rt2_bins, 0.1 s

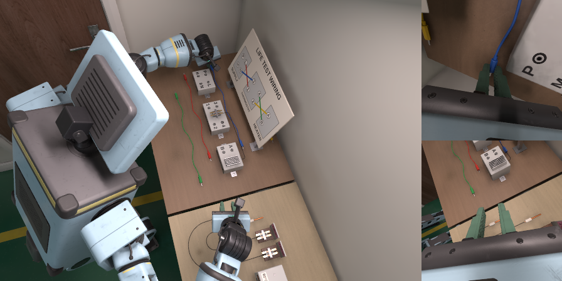R 373 -354 185, 40 54 -74, 80 -60 0, 25. L 774 247 28, 33 12 -94, -90 33 -27, 10. Base. Camera 152 -481 1169, 30 32 -90, 79 -61 4

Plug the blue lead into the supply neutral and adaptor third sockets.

0 128 128 128 128 128 128 198 128 124 147 124 126 131 254 128 128 128
